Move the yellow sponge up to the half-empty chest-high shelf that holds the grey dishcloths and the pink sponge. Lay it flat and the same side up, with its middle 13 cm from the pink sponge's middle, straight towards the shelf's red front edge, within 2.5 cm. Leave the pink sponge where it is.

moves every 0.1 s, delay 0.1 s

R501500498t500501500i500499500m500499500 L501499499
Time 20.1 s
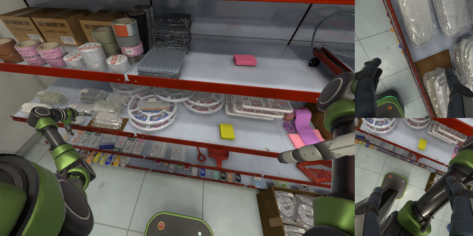C550 R561547281502595533595488529126t500425646i512574647m488574647e608555316 L352670386494596528556480581126t500575645i512426647m488426647e406636296

R500500503501500502500t500505500i500495500m500495500
R498500510501499505500
R495501523502498510500t500504500i500496500m500496500
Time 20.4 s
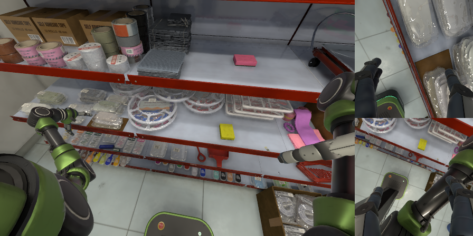C550 R561547282501594533595489528125t500428646i512570647m488570647e608556316 L352670386494596528556480581126t500575645i512426647m488426647e406636297

R492502537504498515500t500504500i500496500m500496500
R491504549506498519500t500504501i500498501m500498501
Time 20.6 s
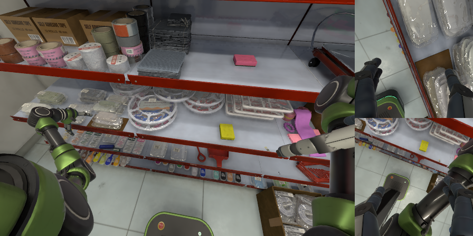C549 R560547286495594534595494530120t500431646i512568647m488568647e607563317 L352670386494596528556480581126t500575645i512426647m488426647e406636297

R491506557507500521500t500516503i500488502m500488502
R494509562507501521500t500505501i500496501m500496501 L500498499
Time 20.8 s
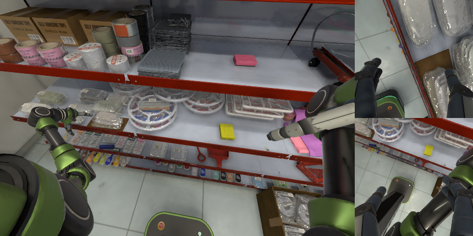C549 R558547295485592536595504531116t500433646i512566647m488566647e606573317 L352670386494596528556480581126t500575645i512426647m488426647e406636297

R497513564507504520500t500516502i500488502m500488502
R501518564507506518500t500498499i500501499m500501499
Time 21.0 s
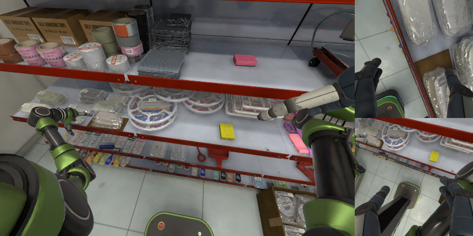C550 R556549305474588539594515530102t500441648i512560649m488560649e604584316 L352670386494596528556480581126t500575645i512426647m488426647e406636296

R504523562507507515500t500492498i500505498m500505498
R507529560507508512500
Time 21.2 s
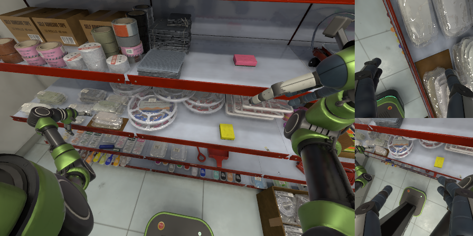C550 R555552317466584543593523527097t500444648i512558649m488558649e601595314 L352670386494596528556480581126t500575645i512426647m488426647e406636296

R509534557506509510500t500493498
R511539554505510508500
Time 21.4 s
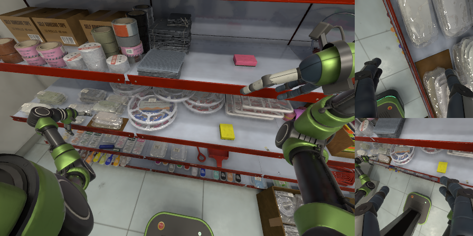C550 R556557327462580547592529524110t500436646i512563647m488563647e598605311 L352670386494596528556480581126t500575645i512426647m488426647e406636296

R513543550504511506500
R514547546504511503500 L501499499
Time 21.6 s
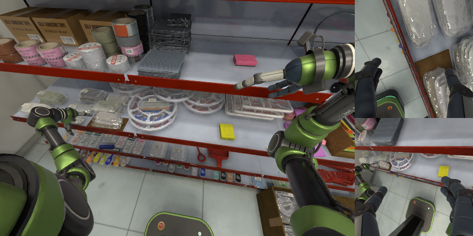C550 R558563336461577551592533520113t500434646i512564647m488564647e595614307 L352670386494596528556480581126t500575645i512426647m488426647e406636296

R514550542503511501500
R515554537502510499500
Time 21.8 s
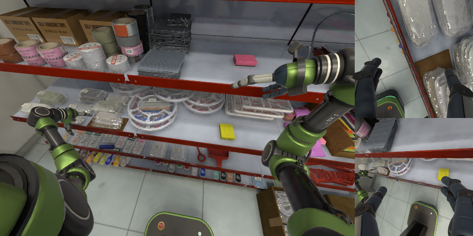C550 R560571344463575555593535515113t500434646i512564647m488564647e591622303 L352670386494596528556480581126t500575645i512426647m488426647e406636296

R515557533501510498500
R515560527500509496500
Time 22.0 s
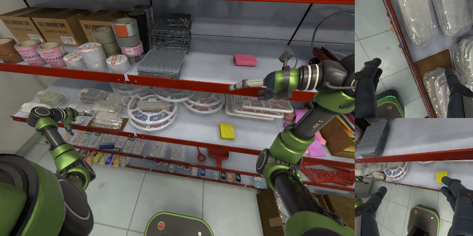C550 R562581351467575557593534510113t500434646i512564647m488564647e587629298 L352670386494596528556480581126t500575645i512426647m488426647e406636296

R515562523499509494500
R515563518499508493500
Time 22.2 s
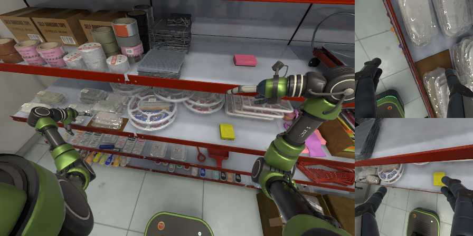C550 R565591356471576558595532505113t500434646i512564647m488564647e584635293 L352670386494596528556480581126t500575645i512426647m488426647e406636296

R515564513498507492500
R514565508498506491500
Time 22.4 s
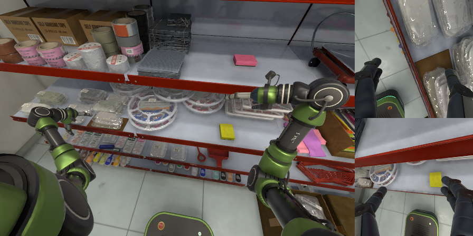C550 R567602359477577559596528500113t500434646i512564647m488564647e581640287 L352670386494596528556480581126t500575645i512426647m488426647e406636296

R514566504497506490500
R514566501496505489500
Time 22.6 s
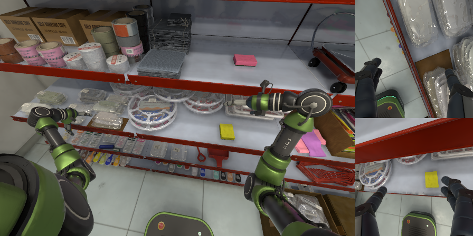C550 R569613361483579558597523497113t500434646i512564647m488564647e577645281 L352670386494596528556480581126t500575645i512426647m488426647e406636296

R514566497495504488500
R513564494495503488500
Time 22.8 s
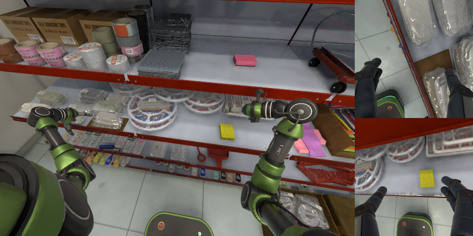C550 R572624361490581557598517493113t500434646i512564647m488564647e574649275 L352670386494596528556480581126t500575645i512426647m488426647e406636296

R512561492495502488500
R511551491496501490500
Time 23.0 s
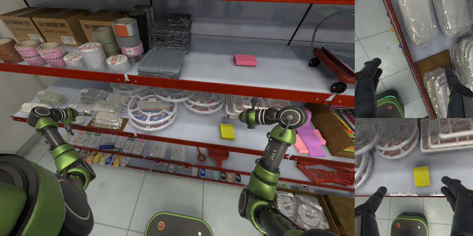C550 R574635360496584555599510491113t500434646i512564647m488564647e571651269 L352670386494596528556480581126t500575645i512426647m488426647e406636297

R508539492497500492500
R506524493498500495500
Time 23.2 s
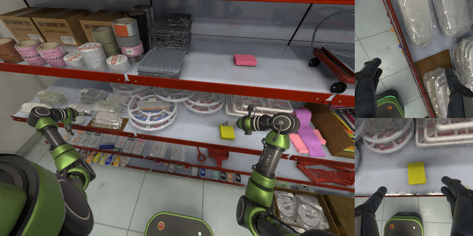C550 R576644359502585553599504491113t500434646i512564647m488564647e569653265 L352670386494596528556480581126t500575645i512426647m488426647e406636297

R503512496
R501504498499500499500
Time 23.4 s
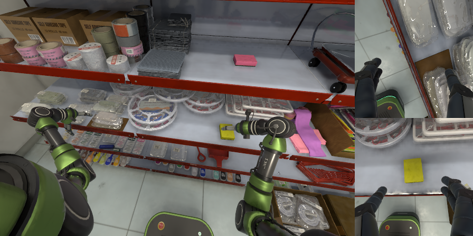C549 R577648358504585552600501491113t500434646i512564647m488564647e569654264 L352670386494596528556480581126t500575645i512426647m488426647e406636297

R501500499
hold
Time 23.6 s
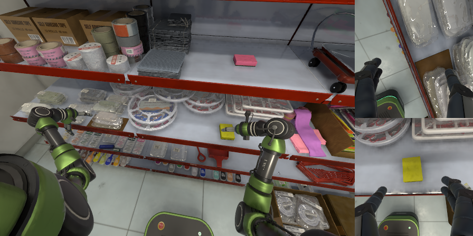C549 R577649358504586551600500491113t500434646i512564647m488564647e569654264 L352670386494596528556480581126t500575645i512426647m488426647e406636297

hold
hold
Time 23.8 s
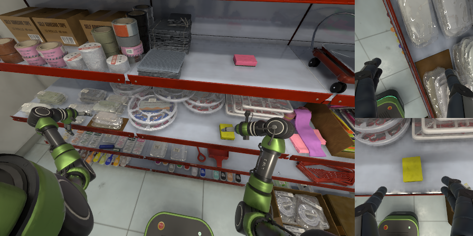C549 R577649358504586551600500491113t500434646i512564647m488564647e569654264 L352670386494596528556480581126t500575645i512426647m488426647e406636297

hold
R501499498
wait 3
R501507504t500505500i500495500m500495500
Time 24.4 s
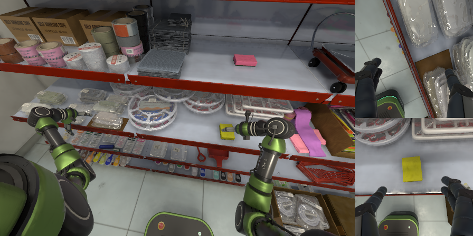C549 R577648358504586551600500491113t500434646i512564647m488564647e569654264 L352670386494596528556480581126t500575645i512426647m488426647e406636297

R501515512
R501528522t500505500
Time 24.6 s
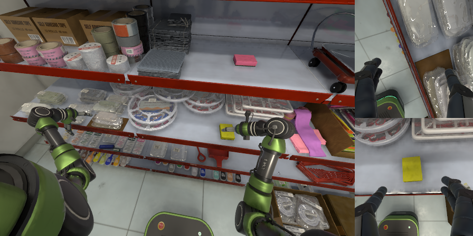C549 R577649358504586551600500491108t500437646i512562647m488562647e569654264 L352670386494596528556480581126t500575645i512426647m488426647e406636297

R501538531t500503500i500498500m500498500
R501546535t500514501i500490501m500490501
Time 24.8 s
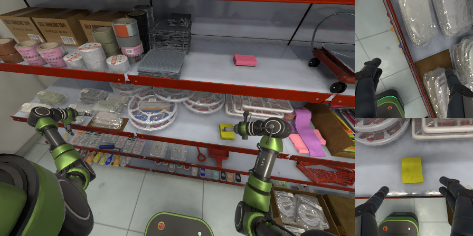C549 R577654362504586551600500491103t500439646i512560647m488560647e568654265 L352670386494596528556480581126t500575645i512426647m488426647e406636297

R501549535t500505501i500496501m500496501
R501545530501500499500t500513501i500490501m500490501
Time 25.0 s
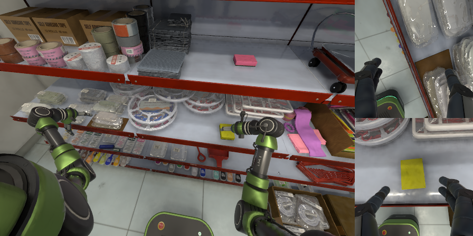C549 R577662369504586551600500491092t500446646i512555647m488555647e568653266 L352670386494596528556480581126t500575645i512426647m488426647e406636297

R502538524t500494499i500504499m500504499
R502528516t500493499
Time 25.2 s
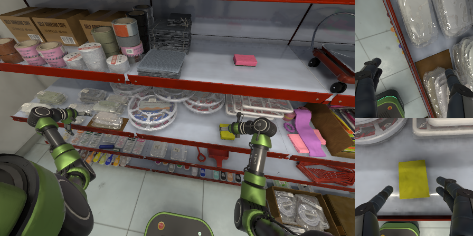C550 R577670374505586551600500491085t500450647i512552648m488552648e568653267 L352670386494596528556480581126t500575645i512426647m488426647e406636297

R501520511
R501512505
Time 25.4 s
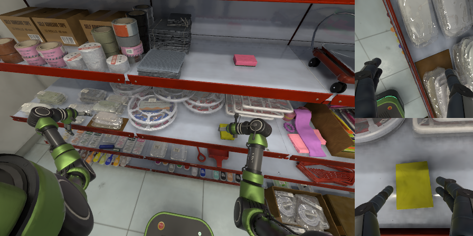C550 R577675377505586551600499491096t500443646i512556647m488556647e568652268 L352670386494596528556480581126t500575645i512426647m488426647e406636296

hold
R501501500
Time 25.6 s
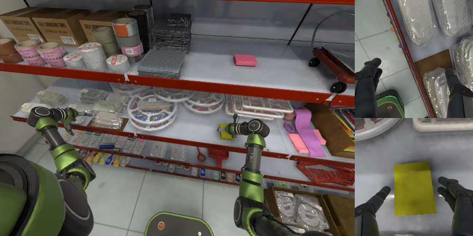C550 R577677378505586551600499491099t500442646i512558647m488558647e568652268 L352670386494596528556480581126t500575645i512426647m488426647e406636296

hold
hold
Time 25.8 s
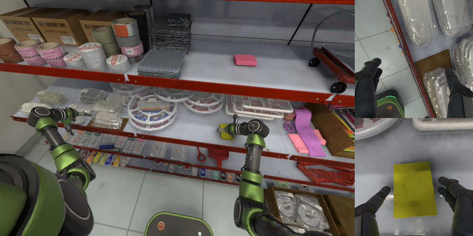C550 R577677378505586551600499491099t500441646i512558646m488558646e568652268 L352670386494596528556480581126t500575645i512426647m488426647e406636296

hold
Rt500503500i500495500m500495500
Rt500511500i500488500m500488500
Rt500511500i500488500m500488500
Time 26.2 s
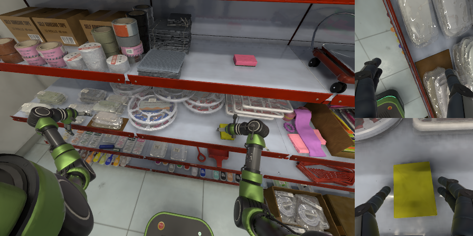C550 R577677378505586551600499491091t500445646i512553646m488553646e568652268 L352670386494596528556480581126t500575645i512426647m488426647e406636297

Rt500511500i500488500m500488500
Rt500511500i500488500m500488500
